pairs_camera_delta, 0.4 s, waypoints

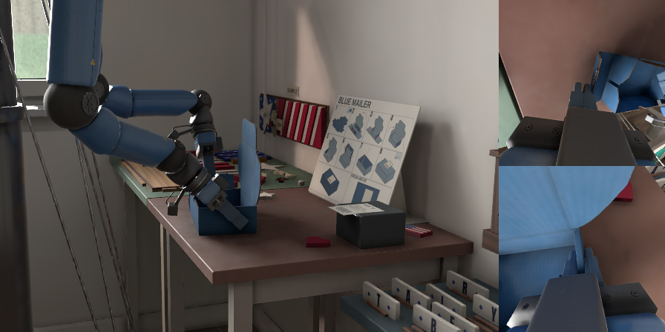R -22 128 1518, 70 68 22, 19 12 -97, 14. L -106 37 1813, 16 97 -18, 16 -21 -96, 4. Base. Camera 427, 0 -98 -18

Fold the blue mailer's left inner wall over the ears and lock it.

R: position x=+2 y=+6 z=-1 rotation rx=-1.3 ry=+0.8 rz=-1.3 grip=-6 | L: position x=+18 y=-31 z=-57 rotation rx=+14.7 ry=-2.0 rz=-10.7 grip=+46 | base forward=+0 left=+0 turn_left=+0.0
